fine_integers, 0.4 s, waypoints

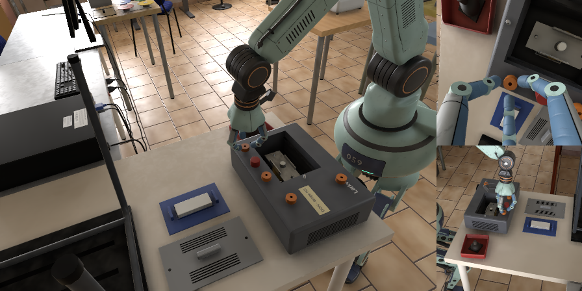R 387 -192 136, -11 -18 -98, 49 85 -21, 30, tips 0 -23 147, 20 12 147, -20 11 146. Base. Camera 825 254 664, -46 -60 -65, -74 67 -9
38741,-19160,13555,-8009,-29628,3094,2974,0,-2294,14668,1982,1184,14674,-1955,1130,14647,0,0,0

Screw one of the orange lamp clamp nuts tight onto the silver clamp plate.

38680,-19188,11859,-8017,-29626,3095,2985,0,-2299,14683,2028,1215,14677,-1981,1158,14659,-2,1,0
